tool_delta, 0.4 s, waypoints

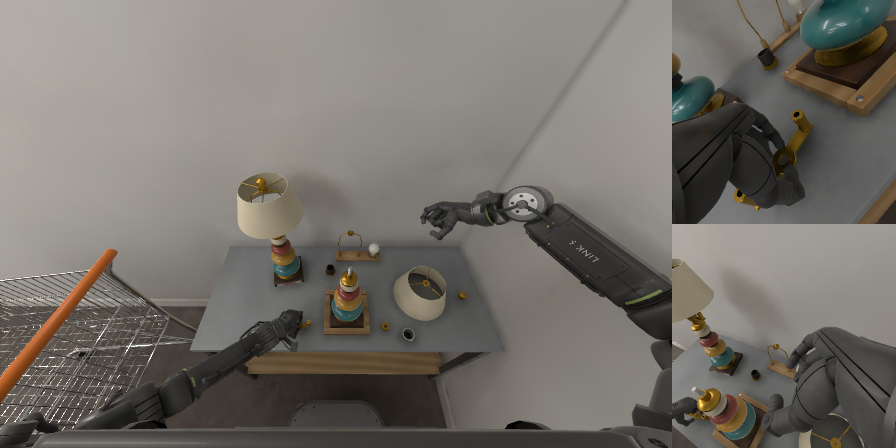R 223 426 364, -65 72 -24, -14 19 97, 21, tips 14 16 91, 14 62 91, 5 37 62, -9 34 55, -18 33 50. L -133 840 261, 17 98 -5, -25 0 -97, 13, tips 14 -21 91, 14 -56 92, 6 -37 57, -8 -34 52, -18 -33 47. Base. Head 0 48. Camera 856, 0 74 67, 100 0 0

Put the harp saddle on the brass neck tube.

R500500500500500500501t500500500i500500500m500500500r500500500l500500500 L502500488500500500497t500498499i500503499m500500499r500499498l500499499 B500500500
